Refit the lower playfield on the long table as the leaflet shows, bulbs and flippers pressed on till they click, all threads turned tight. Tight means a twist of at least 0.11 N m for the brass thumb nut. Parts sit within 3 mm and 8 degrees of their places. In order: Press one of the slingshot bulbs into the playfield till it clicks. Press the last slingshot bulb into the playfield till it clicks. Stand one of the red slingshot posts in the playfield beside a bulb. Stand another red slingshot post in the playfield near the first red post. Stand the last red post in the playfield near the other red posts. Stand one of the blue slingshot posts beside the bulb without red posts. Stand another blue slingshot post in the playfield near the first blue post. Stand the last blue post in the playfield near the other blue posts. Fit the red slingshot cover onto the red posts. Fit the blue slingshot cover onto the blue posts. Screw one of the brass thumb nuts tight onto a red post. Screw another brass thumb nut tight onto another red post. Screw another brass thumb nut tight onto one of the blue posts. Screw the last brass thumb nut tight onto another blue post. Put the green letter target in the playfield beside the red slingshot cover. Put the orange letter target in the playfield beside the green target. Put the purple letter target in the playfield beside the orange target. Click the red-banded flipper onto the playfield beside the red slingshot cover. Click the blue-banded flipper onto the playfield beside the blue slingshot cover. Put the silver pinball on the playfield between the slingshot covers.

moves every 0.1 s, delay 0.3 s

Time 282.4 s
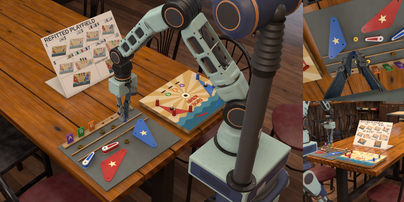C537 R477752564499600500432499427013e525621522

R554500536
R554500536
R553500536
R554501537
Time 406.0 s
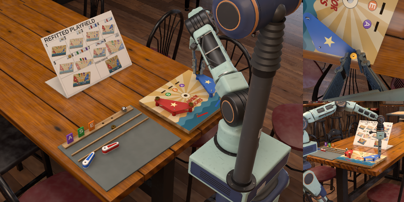C537 R556764663499600500406499534019e545664581

R500499501501557499500e489507498
R500499500500557499500
R500499501500558500504
R500499501500557500500
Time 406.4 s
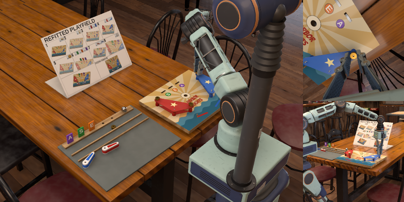C537 R556764663499600500466500594019e541666581

R500499501500554500500e493509499
R500499501500533499500
hold
hold
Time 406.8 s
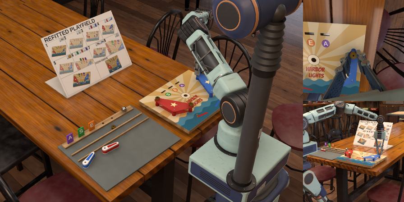C537 R556764663499600500551501586019e538670581

R500499501501500500500
hold
hold
R500499501501499500511
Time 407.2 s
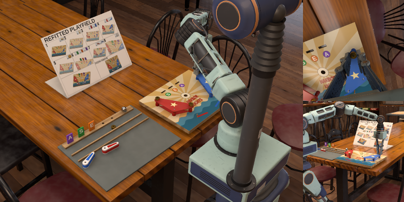C537 R556764663500600499573501568018e537672581

hold
hold
hold
R500500500499496500500
